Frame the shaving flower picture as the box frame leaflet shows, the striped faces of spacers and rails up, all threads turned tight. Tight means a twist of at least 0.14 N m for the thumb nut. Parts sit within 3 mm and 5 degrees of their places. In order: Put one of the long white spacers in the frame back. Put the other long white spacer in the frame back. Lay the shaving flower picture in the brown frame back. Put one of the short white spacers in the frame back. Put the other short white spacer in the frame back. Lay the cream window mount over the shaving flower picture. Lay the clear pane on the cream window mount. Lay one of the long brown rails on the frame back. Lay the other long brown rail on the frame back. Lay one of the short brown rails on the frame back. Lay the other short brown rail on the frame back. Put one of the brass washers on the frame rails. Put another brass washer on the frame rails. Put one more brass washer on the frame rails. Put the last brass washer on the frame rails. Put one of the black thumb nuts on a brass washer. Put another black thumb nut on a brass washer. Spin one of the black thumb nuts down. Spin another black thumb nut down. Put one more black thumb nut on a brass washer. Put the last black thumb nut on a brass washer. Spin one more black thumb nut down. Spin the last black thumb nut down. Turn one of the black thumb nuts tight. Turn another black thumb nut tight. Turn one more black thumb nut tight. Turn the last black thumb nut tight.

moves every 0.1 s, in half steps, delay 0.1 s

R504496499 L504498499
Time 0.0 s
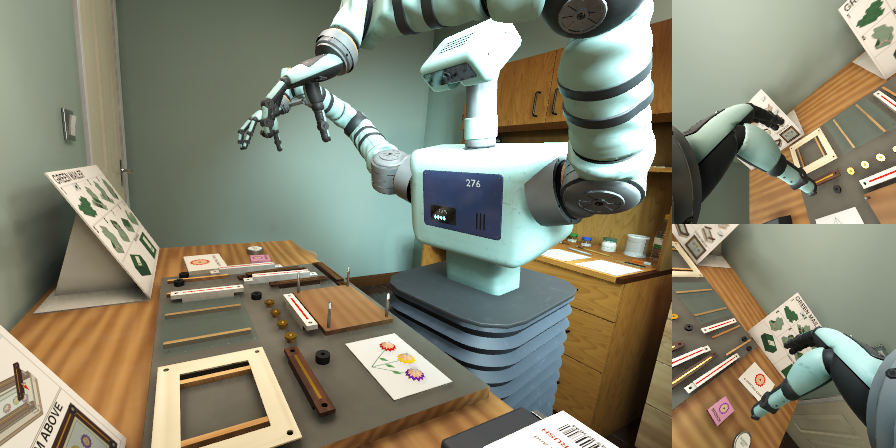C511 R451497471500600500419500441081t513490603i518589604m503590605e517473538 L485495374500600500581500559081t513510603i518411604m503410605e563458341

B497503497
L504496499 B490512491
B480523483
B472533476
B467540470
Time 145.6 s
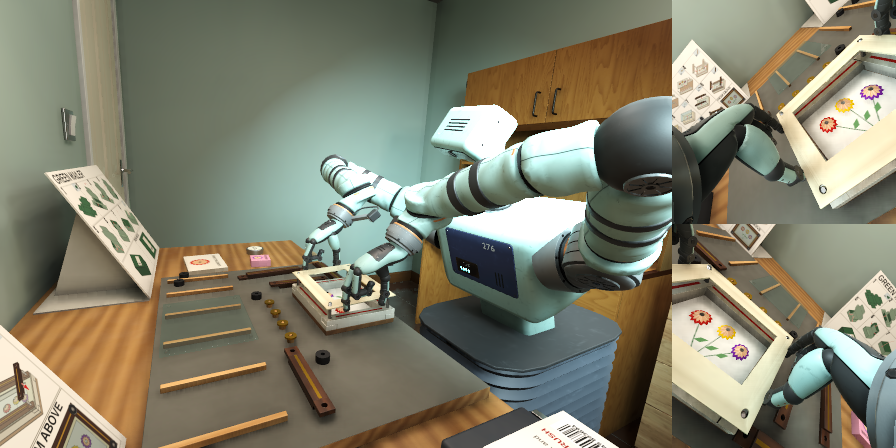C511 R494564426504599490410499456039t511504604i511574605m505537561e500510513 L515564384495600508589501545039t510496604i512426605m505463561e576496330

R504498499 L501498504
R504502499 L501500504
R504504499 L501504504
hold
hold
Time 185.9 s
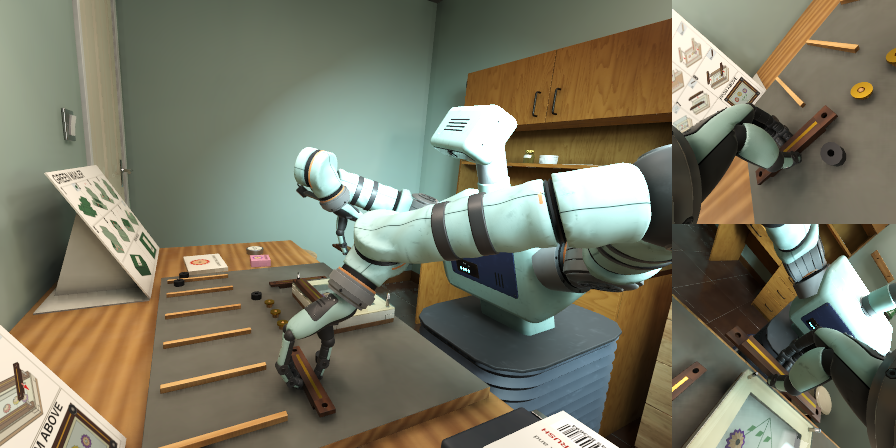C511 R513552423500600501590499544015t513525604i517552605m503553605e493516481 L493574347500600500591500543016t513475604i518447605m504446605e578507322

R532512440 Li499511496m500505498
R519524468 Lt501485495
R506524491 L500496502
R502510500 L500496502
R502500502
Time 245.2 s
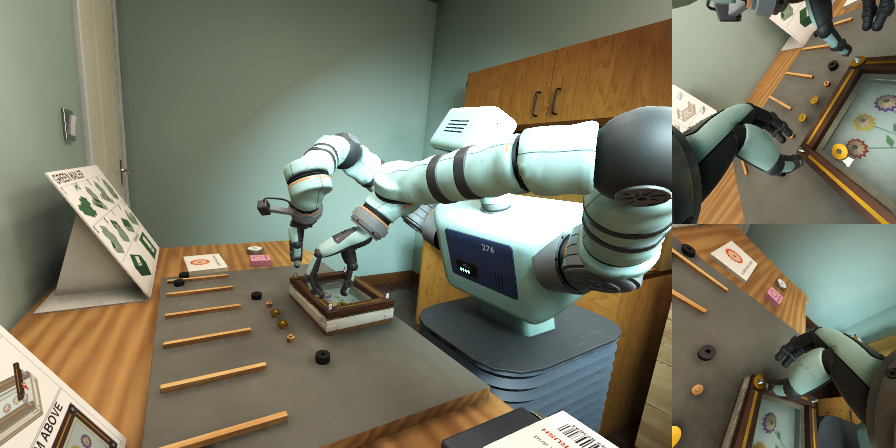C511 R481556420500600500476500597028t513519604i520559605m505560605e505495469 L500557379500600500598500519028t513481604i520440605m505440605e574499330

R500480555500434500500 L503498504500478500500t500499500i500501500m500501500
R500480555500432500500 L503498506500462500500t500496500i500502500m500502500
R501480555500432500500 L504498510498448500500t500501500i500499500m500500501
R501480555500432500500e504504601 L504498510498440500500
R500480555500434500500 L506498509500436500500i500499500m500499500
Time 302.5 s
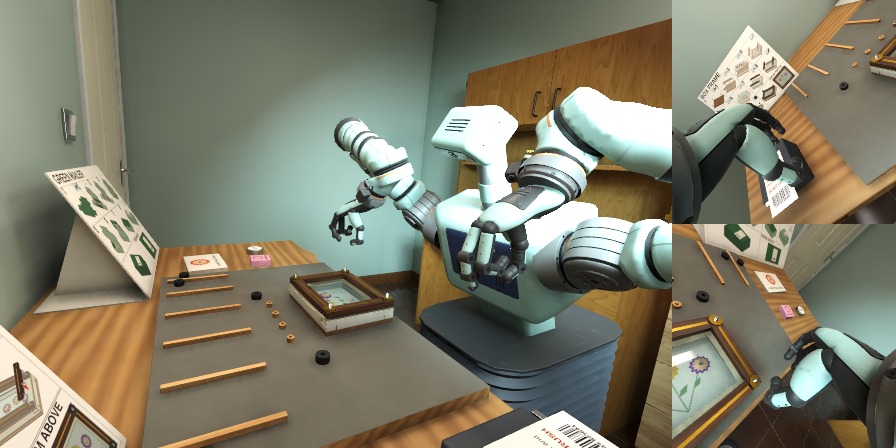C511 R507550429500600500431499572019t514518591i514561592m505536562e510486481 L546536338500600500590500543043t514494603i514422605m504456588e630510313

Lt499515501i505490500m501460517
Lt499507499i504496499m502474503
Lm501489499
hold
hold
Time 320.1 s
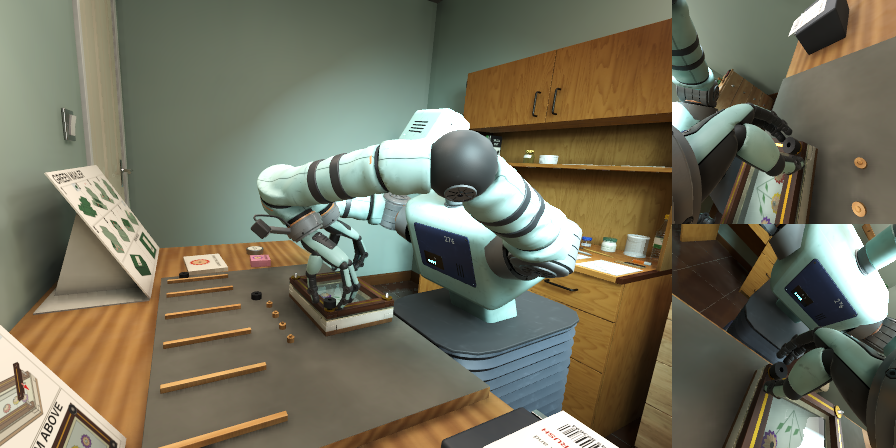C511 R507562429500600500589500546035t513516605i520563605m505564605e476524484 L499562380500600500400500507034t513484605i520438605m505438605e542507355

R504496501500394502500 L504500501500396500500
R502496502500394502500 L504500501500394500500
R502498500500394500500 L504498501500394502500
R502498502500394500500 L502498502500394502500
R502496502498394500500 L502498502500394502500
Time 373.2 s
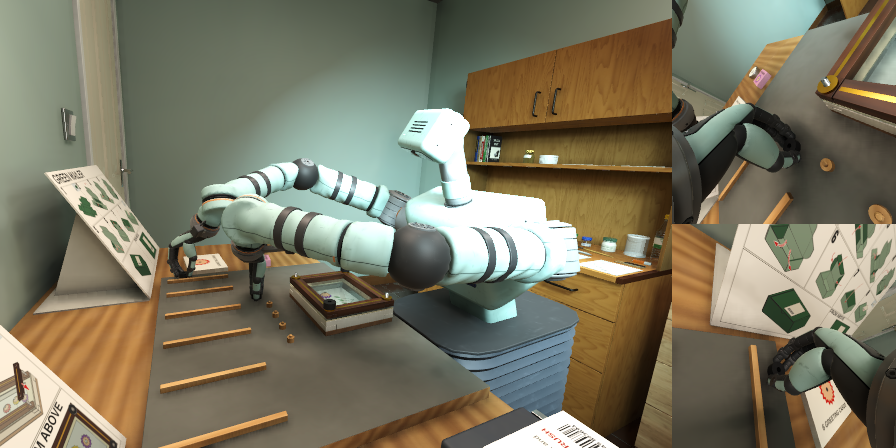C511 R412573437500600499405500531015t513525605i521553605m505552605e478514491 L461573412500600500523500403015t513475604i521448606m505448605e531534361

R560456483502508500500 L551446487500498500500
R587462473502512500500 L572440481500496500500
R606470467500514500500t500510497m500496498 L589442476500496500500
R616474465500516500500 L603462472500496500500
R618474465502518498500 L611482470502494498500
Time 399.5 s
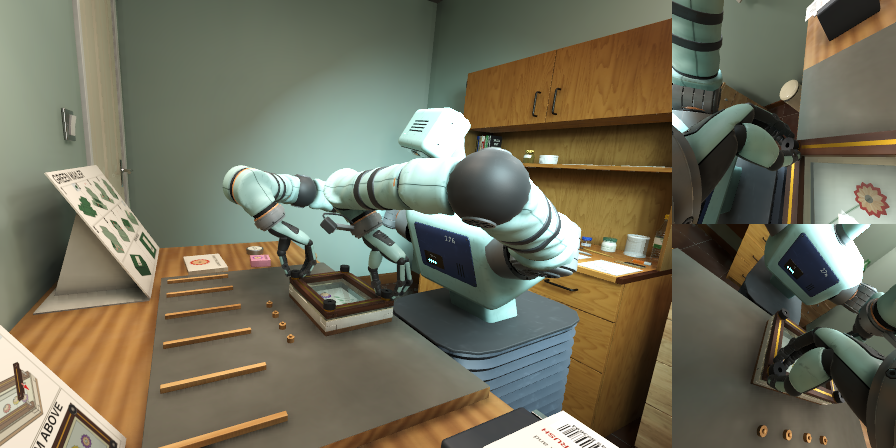C511 R481563415500600500600500492015t513525604i520552605m506553605e475529484 L526563394500600500420500560015t514474605i520447605m505447605e547505351

R500498502498606500500 L504498501498606500500
R502498502498600500500t501508498i499496499m499494498 L502496500500600500500t499490497i499504499m500503499
R502496502498562500500t500502499i500498499m500498499 L502496500500562500500t499497500i500501500m500501500
Rt500499500i500501500m500501500 Lt500501500i500499500m500499500
R500498500t500499500i500501500 Lt500501500i500499500m500499500
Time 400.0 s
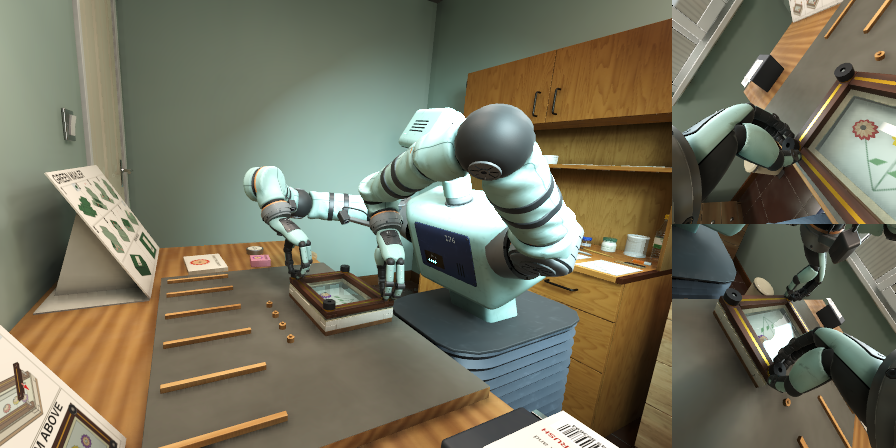C511 R481563416500600500572500430016t512525604i520553605m505554606e473537499 L526563394500600500476500597016t514475605i520446605m505446605e550495355

R502498500498492500500t500498500i500502500m500501500 L502498500500494500500t500502500i500498500m500498500
R502498500500454500500t500497500i500502500m500502500 L502498502500456500500t500502500i500497500m500497500
R502498500500414502500t500494500i500506500m500507500 L502498502500416502500t499506500i500494500m500494500
R502498498500398502500t500494500i500507500m500509499 L502498498500398502500t499507500i500493500m500493500
R504496499500394502500t501495500m500507499 L502498498500394500500e488566464
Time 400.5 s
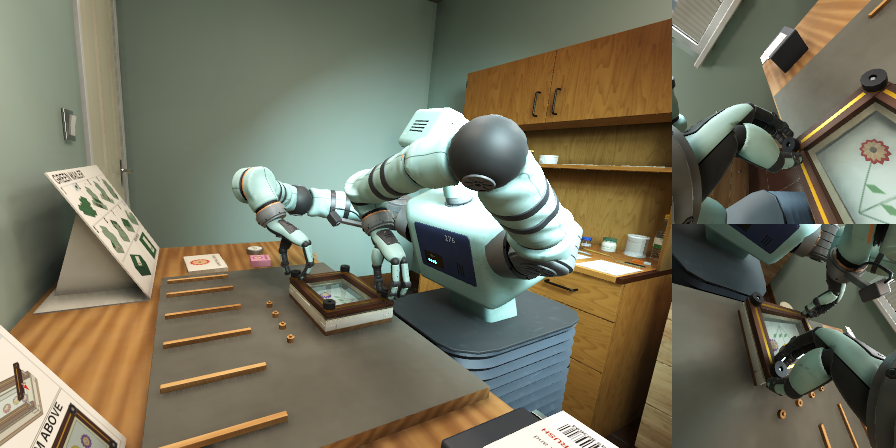C511 R481563416500600500595500468026t512520604i520558605m506559606e474534492 L526563394499600500437500578025t514480605i520442605m505442605e548499354

R506496499500394502500m500502500 L504498499500396500500
R506496499500394502500 L504498501500396500500
R504494501500394502500 L504498501500396500500
R505496503500394502500 L504498499500396500500
R505496503500394502500 L502498500500394500500
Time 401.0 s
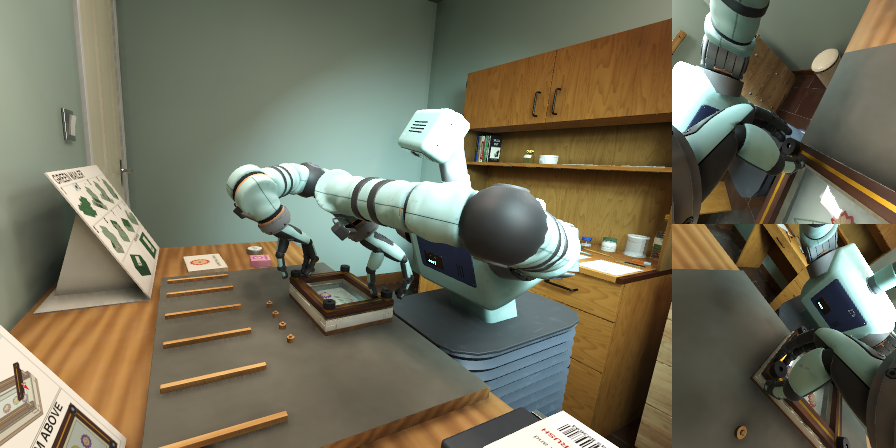C511 R481563415501600499571500571033t513517604i520562605m506563605e486513466 L526563394499600500402500478034t513484605i520437605m505438605e551523338

R503496504500394502500 L502498502500394500500
R501496504500394502500 L502498502500394500500
R501498504500394502500 L503498504500394498500e564548458
R503498504500394502500 L501498504500394498500
R501496504498394502500 L500498502500394500500
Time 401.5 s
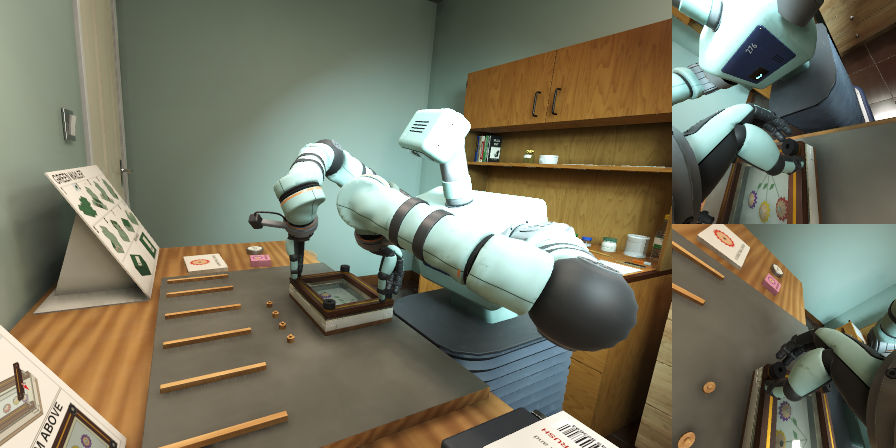C511 R481563415500600500488500599033t513517604i520562605m506563605e494502462 L526563394500600500458500409034t513484605i520437605m505437605e563536328

R501496504498394500500e490478538 L501496504500394500500
R503498504500402500500 L501496504500404500500
R502498502500442500500 L501496504502442500500
R500496502500482500500 L501498504502480500500
hold
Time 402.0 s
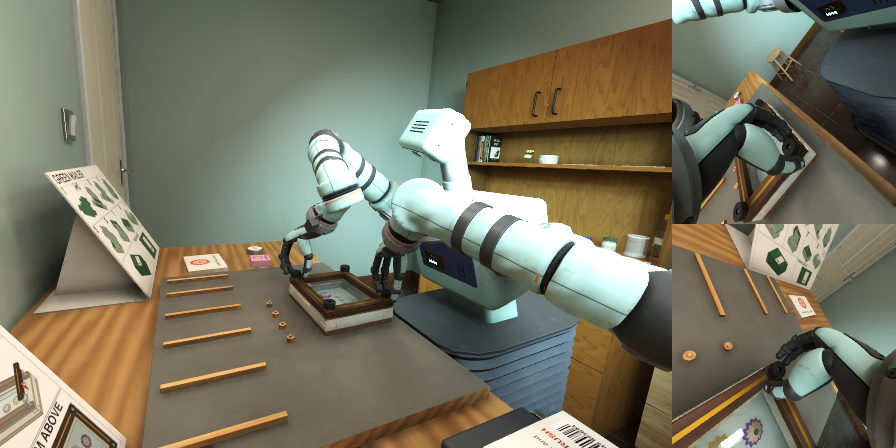C511 R481563415500600500421500561033t513517604i520562605m506563605e493495471 L526563394499600500533500406034t513484605i520437605m505437605e581536321

hold
Rt500502501i500497500m500497500 L502496502t500495500i500503500m500503500
Rt500504501i500495500m500495500 Lt500493500i500505500m500505500
R503496504498500500500m500494500 Li500505500
Rt500505500i500495500m500494500 Lt500494499i500505500m500505500
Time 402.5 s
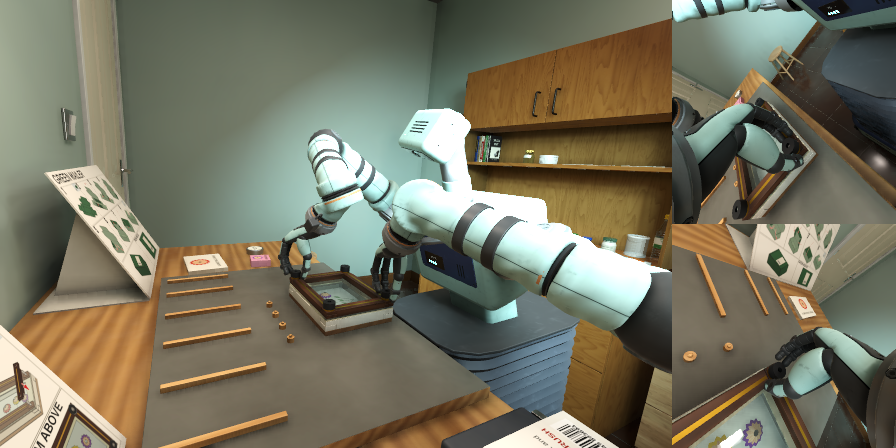C511 R481562415500600500421500562027t513519605i520558605m506559606e493495471 L526563394500600500533500406024t513478605i520441605m505441605e581536321

R500498502t500505500i500495500m500494500 Lt500495499i500505500m500505500
Rt500505500i500495500m500494500 Lt500495500i500505500m500505500
Rt500505500i500495500m500494500 Lt500501500i500505500m500505500
Rt500505499i500495500m500500499 L501496504498498500500i500506500m501500500
Rt500503499i499499500m500497499 Lt500496498i499502499m500502499
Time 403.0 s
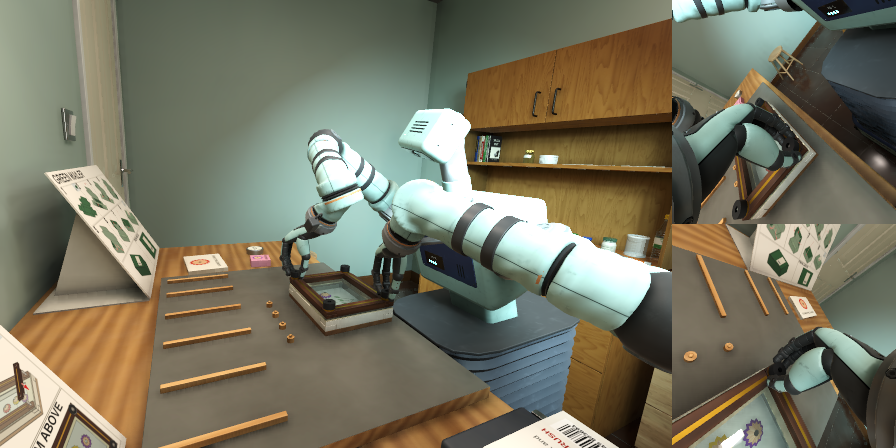C511 R481563415500600500421500562017t513524605i521553606m506553606e493495471 L526563394500600500534500406018t513477605i521447606m505446606e581536321

R500498502500508500500t500508498i499498499m499495498 L502498502500508500500t500489497i499503498m500503498
R500498502500546500500t500510497i499497498m499493498 L502498500500546500500t501487497m500504498
R500498502500584500500m500494498 L500498502500584500500t501491498i499503499
R500498502500602500500t501511497i499496499m500494498 L500498502500602498500i499504499
R501498504500604500500t502511497i499495499m500493497 L501496504500606500500t500491498i499505499m500505499
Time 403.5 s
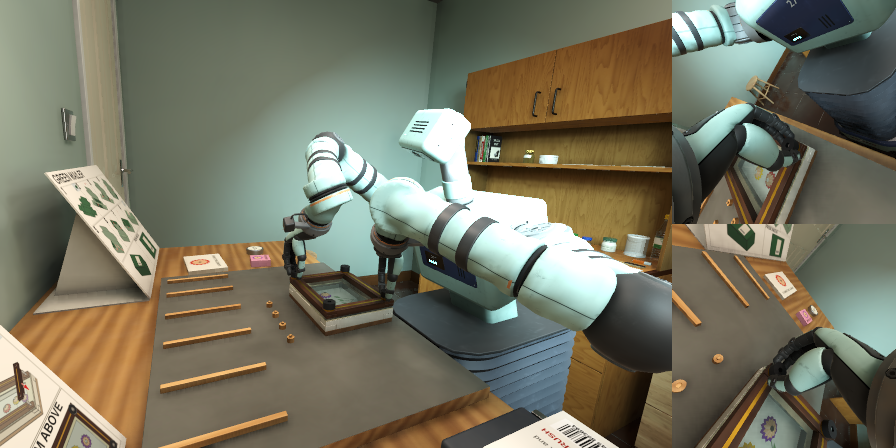C511 R481563415500600500455500589015t512525604i520552605m505553606e495497466 L526563393500600500491500400015t514474604i520446605m506446605e575538323

R503498504500604500500t502512497m499492497e488544478 L501496504500606500500t500490497i499506498m499506498
R503498504500606500500t502513496i499494498 L503498504498606500500t500489497
R501498504500606500500e476542500 L503496504498606500500
R503498504498604500500m500492497 L503496504500606500500m500505498
R503498504498604500500 L503496504500606500500
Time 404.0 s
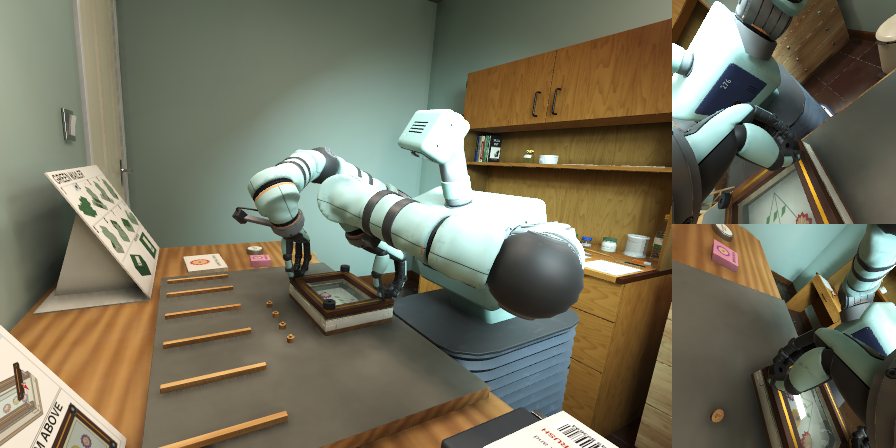C511 R481563415499600500561501580014t513526604i520553605m505553606e489509464 L526563393500600500406500465015t513474604i520447605m505447605e552527336

R503498504500606498500 L503496504500606502500
R503498504500606498500 L503498504500606502500
R502498502500604500500 L502496502498606500500
R502498502498606500500 L504496501498606500500
R502498502498606500500 L504498501500606502500
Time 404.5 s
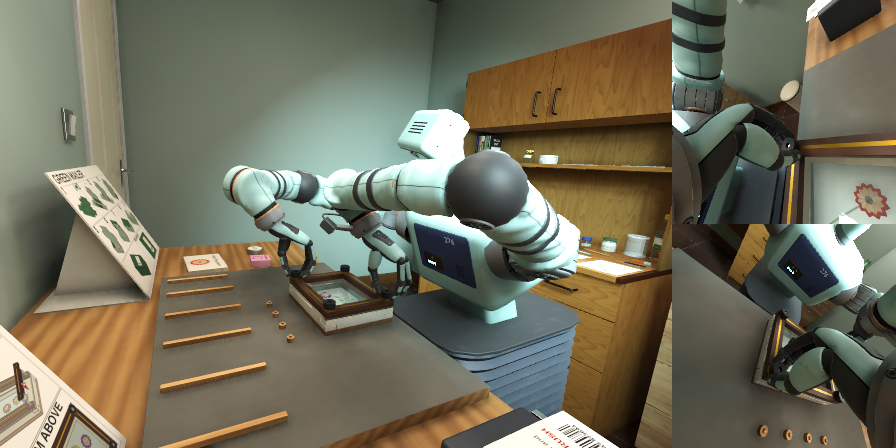C511 R481563415500600500600500491014t513526604i520552605m505553606e476525484 L526563394500600500420501560015t514474604i520447605m505447605e546506351

R502498502498606500500 L504498499500606500500
R502498500498600500500t501509498i499495499m500494498 L502496500500600500500t499491497i500504499m500503499
R502496500498562498500t500503499i500498499m500498499 L502496500500562500500t500497499i500501500m500501500
Rt500499500i500501500m500501500 L504498499500522502500t500501500i500499500m500499500
Rt500499500m500501500 Lt500501500i500499500m500499500
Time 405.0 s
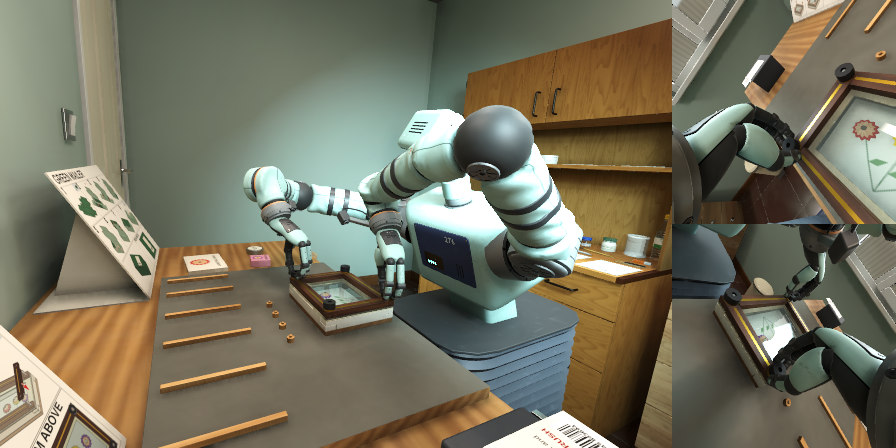C511 R481563416501600500572499430016t512525604i521553605m505554606e473531500 L526563394500600499476501597017t515475604i520446605m505446605e550496355

R502498500500492502500t500498500i500502500m500502500 L502498500502492500500t500502500i500498500m500498500
R502498502500454502500t500498500i500502500m500502500 L502498500500454500500t500502500i500497500m500497500
R502498500500414502500t500495500i500506500m500507500 L502498500500416500500t499506500i500494500m500494500
R502498498500398500500t500493500i499508500m500509499 L502498500500398500500t499507500i500494500m500493500
R504498499500396500500 L502498500500396502500t499506500i500495500
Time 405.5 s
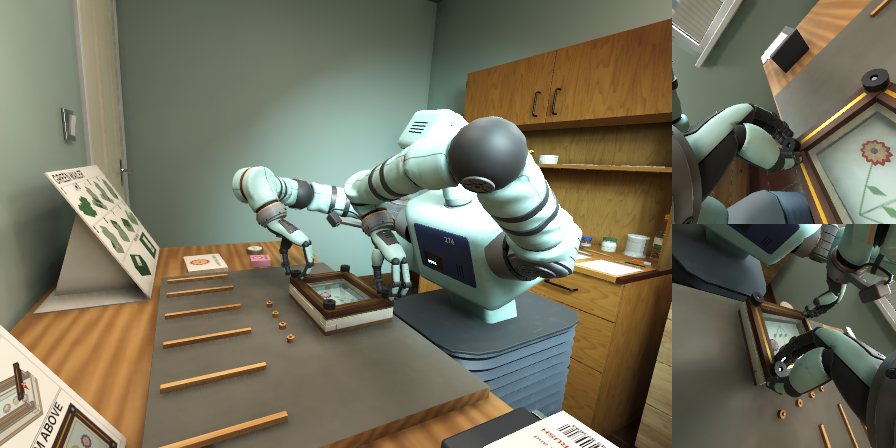C511 R481563416500600500597499478028t512520605i521559605m505561606e475527488 L526563394500600500429500570028t514481605i520440605m505441605e547502353

R504496501500394502500i499503500m500503499 L502498500500396502500
R506494501500394502500i500501500 L504498499500396500500e503588449
R506494499500394502500m500499500 L504498501500396500500
R504496499501394504500m500499500 L502498500500394500500t499500500
R502498502501394504500 L502498500500394500500
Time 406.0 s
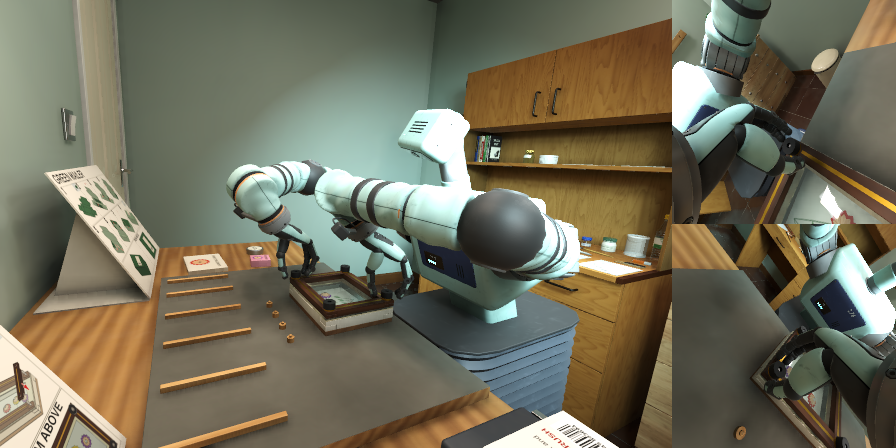C511 R481563415501600499571500570034t512516605i520563605m505563605e487512466 L526563394500600500403500478034t513484605i520438605m505438605e550525338

R503498504500394502500 L502498502500396500500
R503496506500392502500 L503498504500394500500
R501496506500392502500 L503498504500394498500
R501496504500394502500 L502498502500394498500
R501498504500396502500 L500498502500394500500
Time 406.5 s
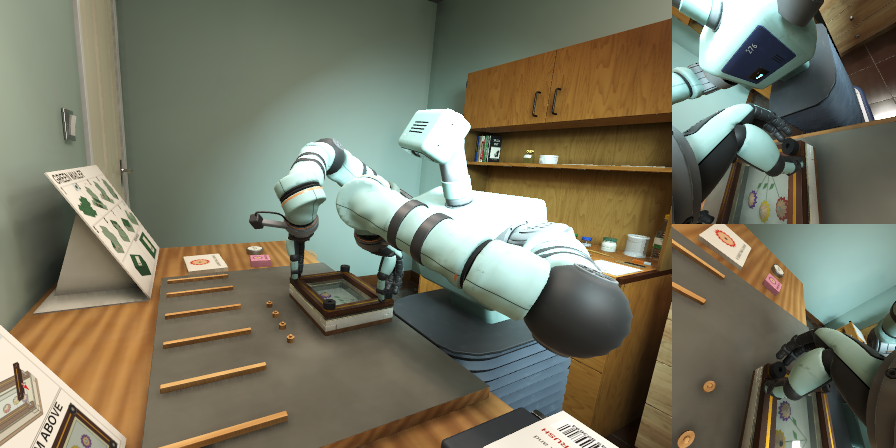C511 R481563415500600500477500597034t512516605i520563605m505563605e496499463 L526563393500600500468500405034t513484605i520438605m505438605e567539326

R501498504498396502500 L501496504500394500500
R502496502498402500500e485484543 L501496504500402500500
R503496504500440500500 L501496504502440500500
R501498504500482500500
hold
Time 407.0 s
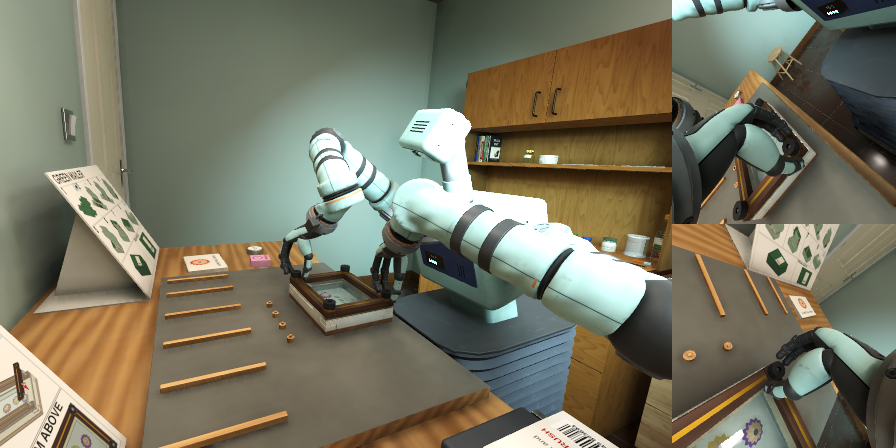C511 R481563416500600500421500561034t512516605i520563605m505563605e494494471 L526563394500600500534500406034t513484605i520438605m505438605e581539321

hold
Rt500503500i500497500m500497500 Lt500497500i500502500m501503500
Rt500505500i500495500m500495500 L503496504498500500500t500495500i500504500m501505500
Rm500495500 Lt500495500i500504500
R500496502t500505500i500495500m500495500 Lt500495500i500504500m500505500
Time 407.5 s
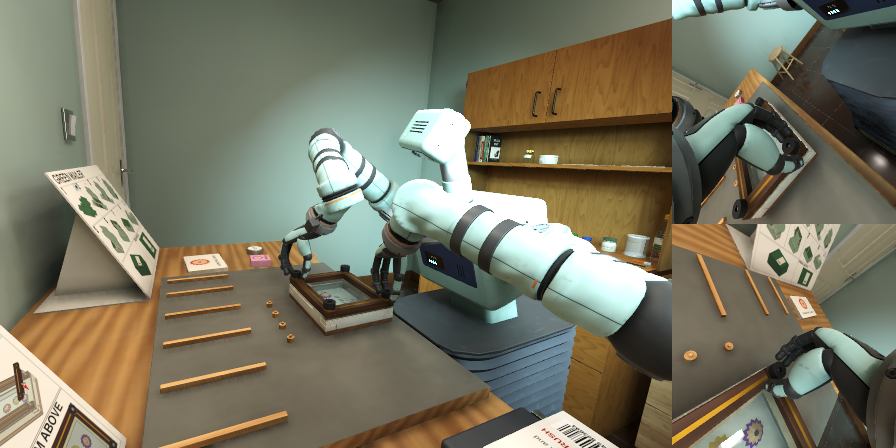C511 R481563415500600500421500562028t512519605i520559605m505560605e494494471 L526563393500600500534500406028t513481605i520440605m506441605e581539321

Rt500504500i500495500m500495500 Lt500496500i500504500m500505500
Rt500504500i500495500m500495500 Lt500496500i500504500m500505500
Rt500504500i500495500m500495500 Lt500496500i500504500m500505500
Rt500504500i500495500m500495500 Lt500496500i500504500m499500500
Rt500501500i500499500m500499500 Lt500501500i500505500
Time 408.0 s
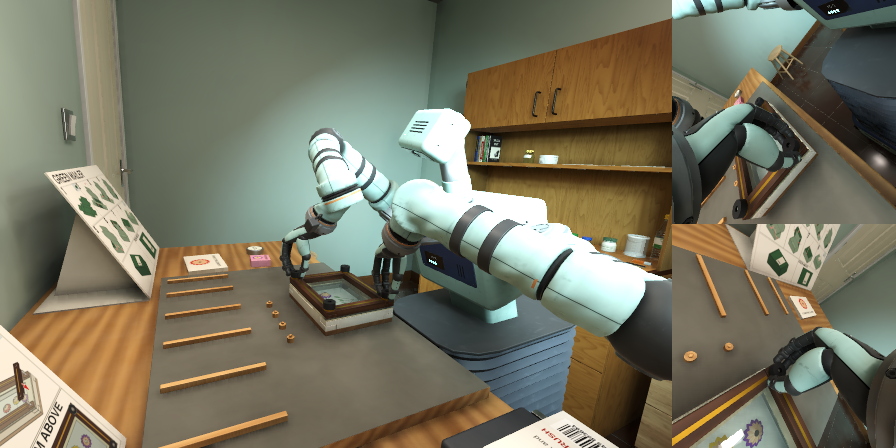C511 R481563415500600500421500562017t513524605i520553606m505553606e494494471 L526563394500600500534500406017t513476605i520446605m506446606e580539321

R500498502500506500500t500506498i499498499m500498498 L502498502500506500500t500497499i499501500m500503499
R500498502500544500500t501511496i499496498m500496497 L502498502500544500500t501492498i499502499m500505498
R500498502500586500500t501513496i499495498m500494497 L502498502500586498500t501490497i499503498m500506498
R500498502500602500500i499495498 L500498502500602498500
R501498504500604500500t502512497i499495499 L501498504500606500500t500490498i499505499m500506498
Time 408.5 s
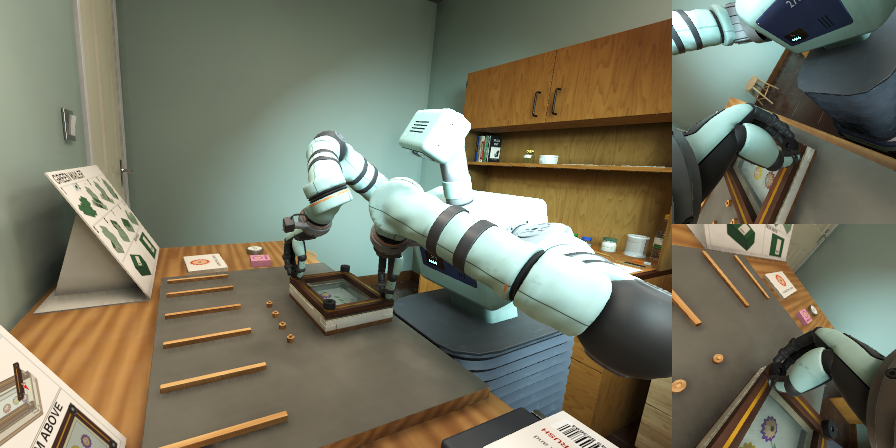C511 R481563415500600500455500590015t512525604i520552605m505553605e495496466 L526563393501600500491500400015t513474604i520446605m505446605e574540323

R503498504500604500500t503512497 L503496504500606502500t500490497m500507497
R503498504500606500500 L503496504500606500500t500489497i499506499
R503498504498606500500e465552506 L503496504498604500500e457478524
R501498504498604500500 L503496504498606502500e444440549
R503500504500604498500t502511497i499493498 L501498504498606500500
